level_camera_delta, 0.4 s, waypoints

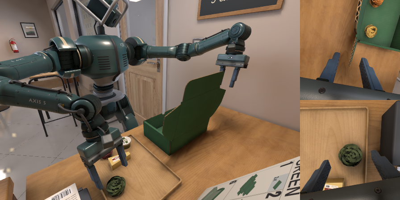R -120 360 297, 24 96 -16, -61 2 -79, 82. L 327 184 591, -17 97 -16, -62 2 78, 41. Base. Camera 1235, -1 40 92, 100 2 0

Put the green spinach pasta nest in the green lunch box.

R501542502499500500481 L500500500 B500500500
